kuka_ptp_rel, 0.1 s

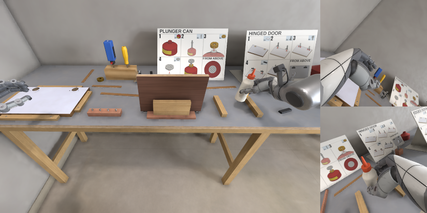R joints 34 59 -9 111 -136 69 -86, 689 -290 119, 52 57 -63, 74 -67 0, 37, tips 14 25 134, 25 77 135, 6 78 135, -11 72 131. L joints -35 53 28 128 13 5 121, 448 498 197, 71 -71 -2, -65 -64 -40, 38, tips 14 -24 134, 25 -78 135, 6 -78 135, -11 -78 131. Torso joints 565. Base. Camera 137 12 453, 75 10 -65, 13 -99 0

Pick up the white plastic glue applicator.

R: PTP_REL {A1 0.07, A2 0.07, A3 0.06, A4 -0.08, A5 0.14, A6 0.02, A7 -0.08}
R: GRIP(21.8)
